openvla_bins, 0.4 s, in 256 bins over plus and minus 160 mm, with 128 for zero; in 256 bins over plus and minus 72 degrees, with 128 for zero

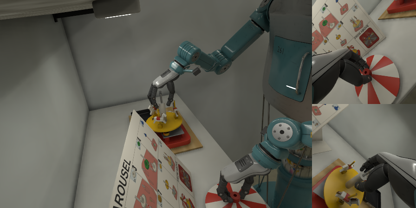R 24 -2 838, -1 91 41, -98 8 -20, 35, tips 15 22 124, 24 71 126, 6 71 126. L 214 247 569, 13 89 44, 99 -13 -2, 17, tips 15 -30 124, 24 -62 125, 7 -63 125. Base. Camera 1338, -13 -89 -44

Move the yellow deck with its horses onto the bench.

128 128 128 128 128 128 11 128 135 128 128 122 128 128 122 127 128 128 128 128 128 128 61 127 137 130 129 123 129 128 123 129 128 128 128
